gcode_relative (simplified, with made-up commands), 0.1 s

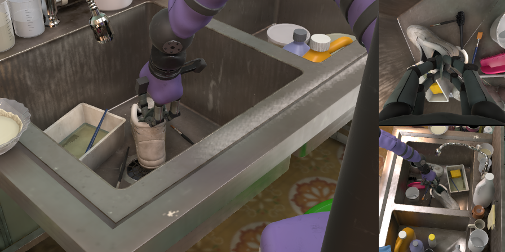R 579 339 144, 34 16 -93, -79 -48 -38, 0, tips 18 -6 148, 18 9 148, -18 8 147, -18 -7 147. Camera -306 278 796, 79 -1 -61, -1 -100 0

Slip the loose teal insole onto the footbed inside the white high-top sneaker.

G91 G1 X1.5 Y1.9 Z-0.5 A-0.2 B4.0 C-1.6 S0.0
